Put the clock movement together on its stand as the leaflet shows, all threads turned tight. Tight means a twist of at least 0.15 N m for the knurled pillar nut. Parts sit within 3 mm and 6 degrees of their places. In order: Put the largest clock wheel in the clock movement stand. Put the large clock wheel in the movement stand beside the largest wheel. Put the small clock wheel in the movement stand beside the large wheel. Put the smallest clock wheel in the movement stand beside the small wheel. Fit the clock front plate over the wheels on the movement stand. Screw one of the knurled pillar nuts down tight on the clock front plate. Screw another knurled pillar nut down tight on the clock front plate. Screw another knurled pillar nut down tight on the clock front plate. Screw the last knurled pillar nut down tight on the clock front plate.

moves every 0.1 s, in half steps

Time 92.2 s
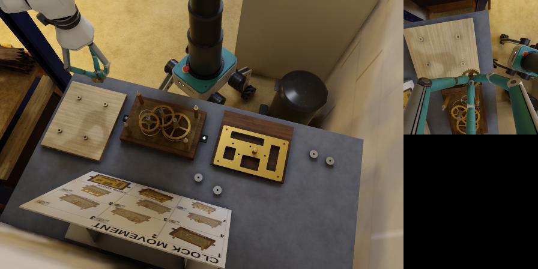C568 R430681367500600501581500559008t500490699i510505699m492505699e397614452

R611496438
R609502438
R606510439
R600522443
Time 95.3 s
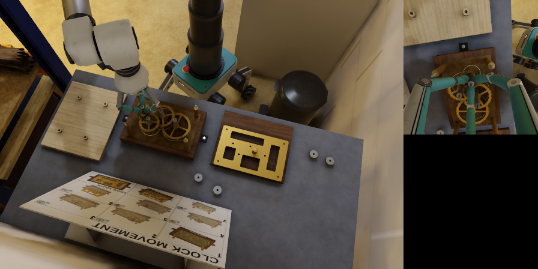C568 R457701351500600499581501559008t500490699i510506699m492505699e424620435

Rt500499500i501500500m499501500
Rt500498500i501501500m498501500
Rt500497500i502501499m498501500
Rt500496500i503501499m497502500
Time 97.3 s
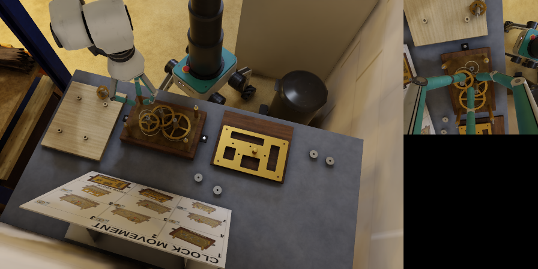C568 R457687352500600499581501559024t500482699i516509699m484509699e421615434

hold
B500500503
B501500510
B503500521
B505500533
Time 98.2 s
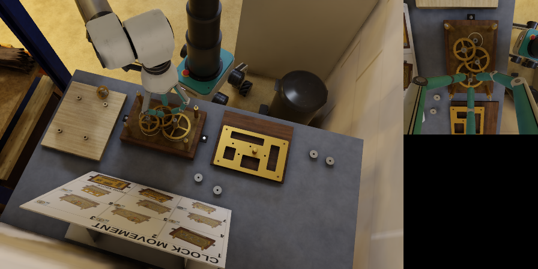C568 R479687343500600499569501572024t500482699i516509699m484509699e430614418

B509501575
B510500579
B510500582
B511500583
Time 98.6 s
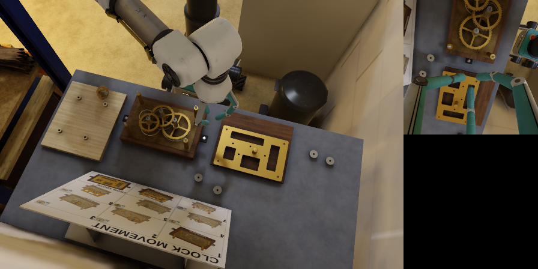C568 R510687338500600499551501586024t500482699i516509699m484509699e445614400

B510500581
B510500578
B509500574
B509500568
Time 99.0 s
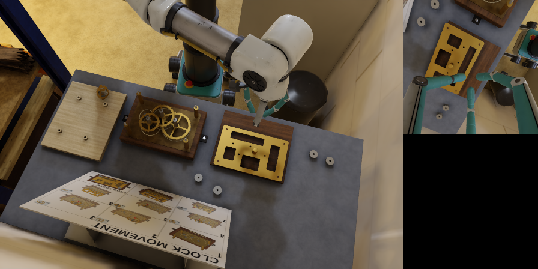C568 R537687339500600499532501595024t500482699i516509699m484509699e463614385

B508500560
B507500551
B505500541
B503500530
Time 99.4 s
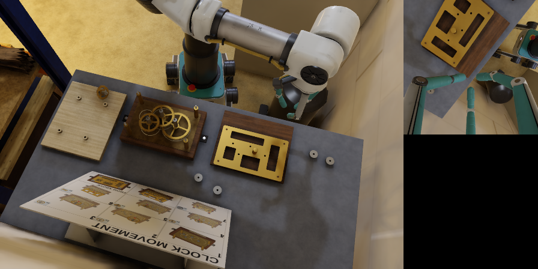C568 R561687345500600499515501599024t500482699i516509699m484509699e477614378

B502500519
hold
hold
hold
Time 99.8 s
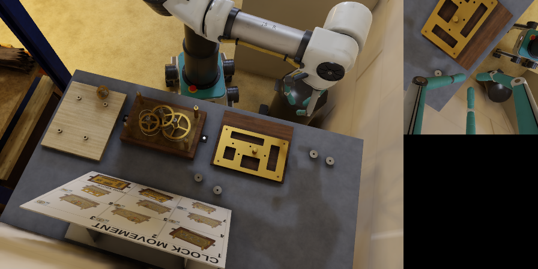C568 R565687347500600499511501599024t500482699i516509699m484509699e480614377

hold
hold
R500498500t500499500
R489498491t500498500i501501500m499501500
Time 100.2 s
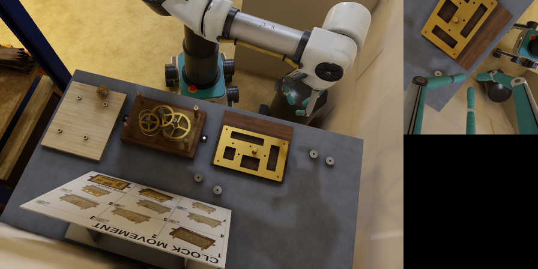C568 R565687347500600499512501599024t500481699i516509699m484509699e480615377

R474498478500496500500
R451498457500490500500
R431500438500482500500
R415502425500474500500
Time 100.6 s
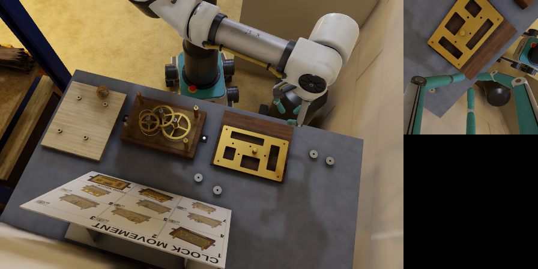C568 R556687339500600499505501600027t500480699i517510699m483510699e475614375

R408508420502468501500
R413526424502468501500
R422546432500474500500
R450564455500484500500
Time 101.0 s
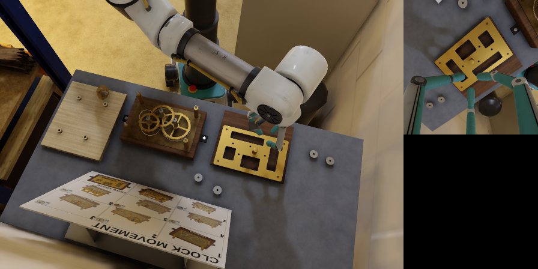C568 R543691327500600500489500599027t500480699i517510699m483510699e466614373

R473572478
R493560495
R501542503
R503520503497500501500
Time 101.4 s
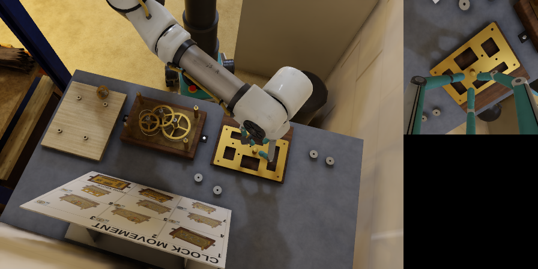C568 R540703324500600501486499599027t500480699i517510699m483510699e467617374

hold
hold
hold
R498504504
R495512502
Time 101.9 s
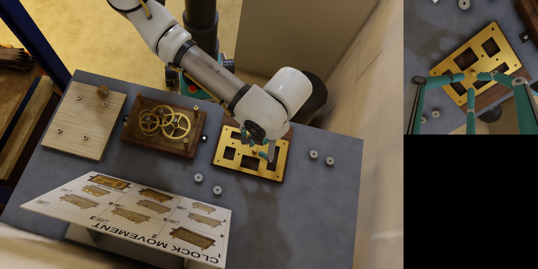C568 R540703324500600500486500599027t500480699i517510699m483510699e467618374

R492522503
R492530503
R495534502
R497536503
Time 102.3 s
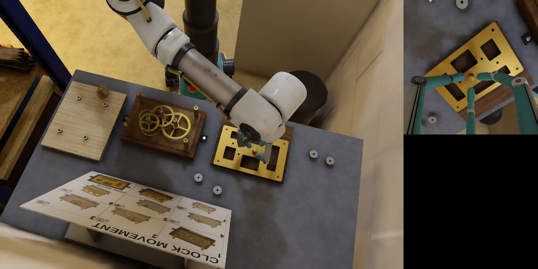C568 R538708324500600500486500599027t500480699i517510699m483510699e466620375

R501532503
R501528503t500502500i498498500m502499500
R503518503t500505500i496497500m504497500
R503510503
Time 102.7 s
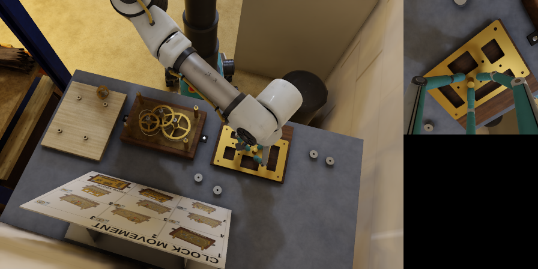C568 R538714324500600500486500599022t500482699i515509699m485509699e468622376

R503504503t500505500i496498500m504497500
Rt500505500i496498500m504498500
R501500503i496498500m504498500
Rt500505500i496497500m500501500
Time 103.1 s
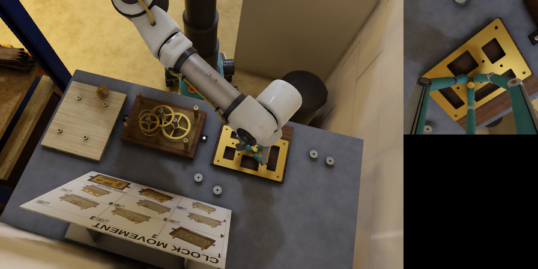C568 R538714324500600500486500599012t500488699i511506700m488507700e468622377

Rt500499500i499500500m499500500
Rt500506498i493496497m509495497
Rt500510496i487492494m516490494
R501496503t500512496i486491494
R501488503i486492494
R501474503m515492494
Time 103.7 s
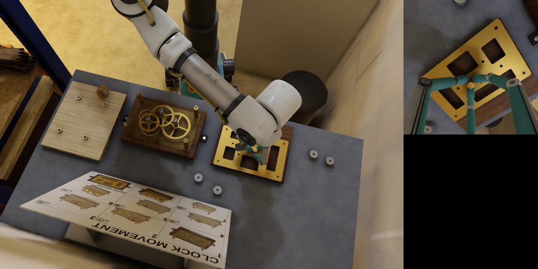C568 R538714324500600500486500599009t500490699i509505699m489506699e468622377

R501450503t500511496i486492494m516491493
R503426503t500513495i483491493m518490492
R503404503t500514494i481490491m520489491
R498394504t500515494i480489491m521488491
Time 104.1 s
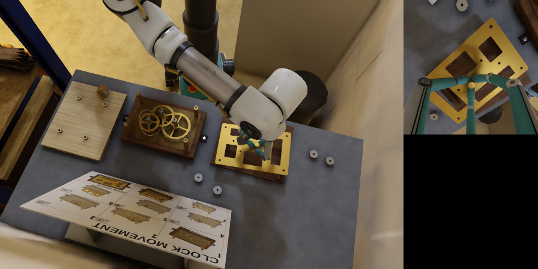C568 R538705324500600500486500599008t500491699i509505699m490507699e465619374

R488394508
R470402514t500514495m520487491e454474485
R445424522501500503500e433486489
R423446528
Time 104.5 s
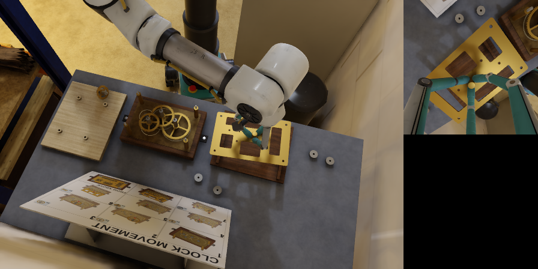C568 R532688326500600499486501599008t500491698i509505699m490507699e456614371

R405470534500500504500i479490491
R401482534502500505500
R399492538502500505500
R402494537502500505500
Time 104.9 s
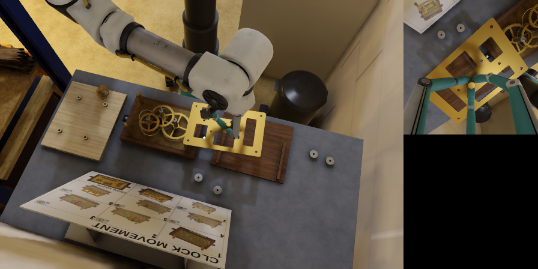C568 R515685331498600500486500599008t500491698i509505699m490507699e439614372

R402496537501500507500
R402496537501500507500
R402496537501500507500
R405496536502500505500
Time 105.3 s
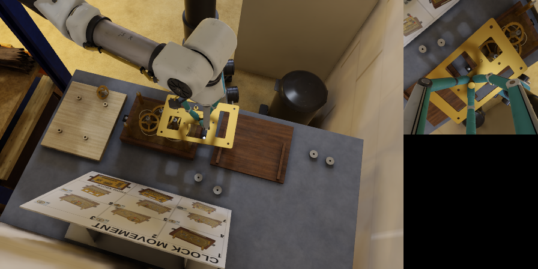C568 R497685337494600500486499599008t500491698i509505699m490507699e423614375

R410496533502500505500
R415498531502500505500
R425500529
R433504526
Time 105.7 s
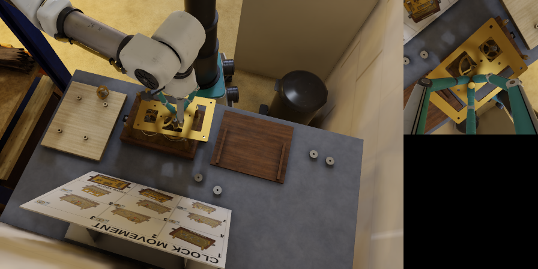C568 R482686342492600500486498599008t500491698i509505699m490507699e409614380

R445506522
R453508519501500503500
R468510515
R477514512t500513495i479491490m521486490
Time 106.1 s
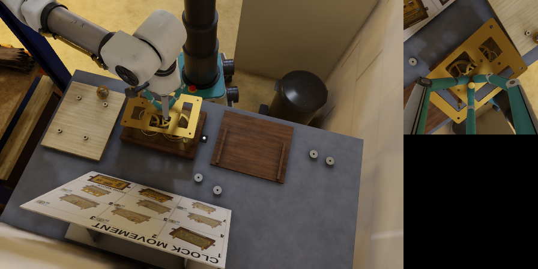C568 R475687344491600501486498599008t500491698i509505699m490507699e402614384

R488512508
R494508504
hold
hold
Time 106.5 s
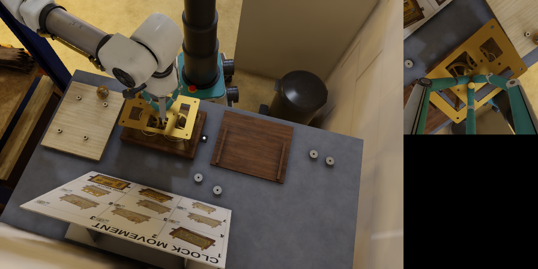C568 R473690345491600501486498599008t500491698i508505699m490506699e400615385

hold
hold
hold
R508486501
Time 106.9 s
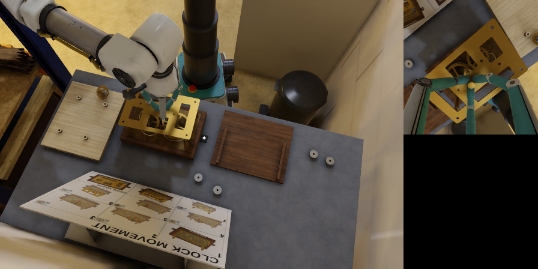C568 R473690345491600501486498599008t500491698i508505699m489506699e400615385

R515478500
R536472491
R556472485
R579476477
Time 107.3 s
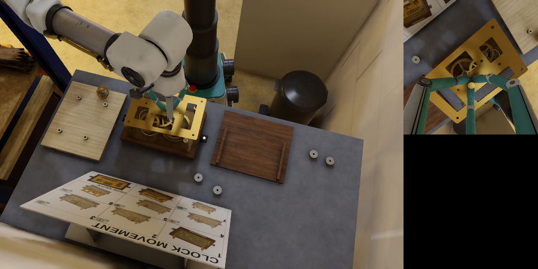C568 R479686343491600501486498599008t500491698i508505699m489506699e404614382

R592482472500502500500
R599488470
R602492469501502498500
R602494469501502498500
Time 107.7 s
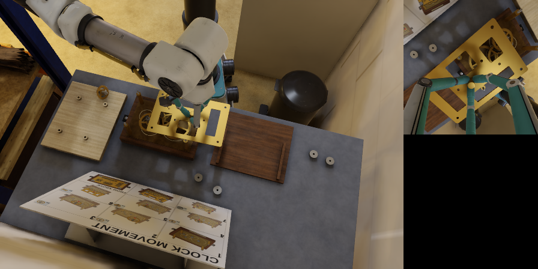C568 R495685337492600502487497599008t500491698i508505699m489506699e420614376

R602494469501504498500
R602494469501504498500
R602494469501504498500
R601496471
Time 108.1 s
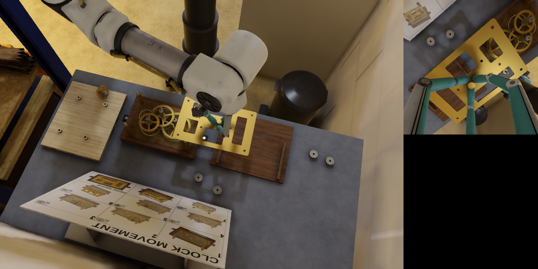C568 R513685332493600504489495599008t500491698i508505699m489506699e437613372

R601496471501502498500
R601502471
R599508470501502498500
R590528473
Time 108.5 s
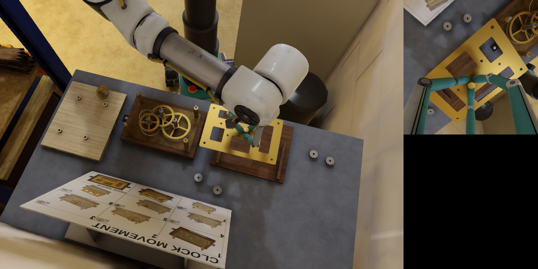C568 R530687326493600505490494599008t500491698i508505699m489506699e457611371

R577548478498502499500
R549566486i479490491m522487490
R526576496
R506576501
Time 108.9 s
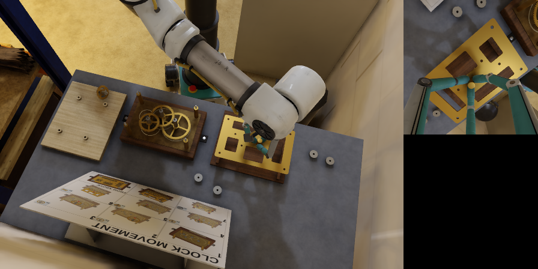C568 R538698324493600505491494599008t500491698i508505699m490506699e471613374

R501568503
R499554502
R501540503
R501526503
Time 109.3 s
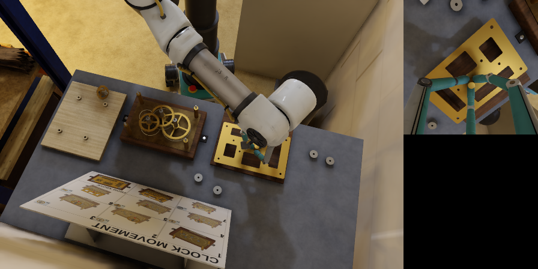C568 R538708324494600505491495599008t500491698i508505699m490506699e474617376

R502516505
hold
R501498503
hold
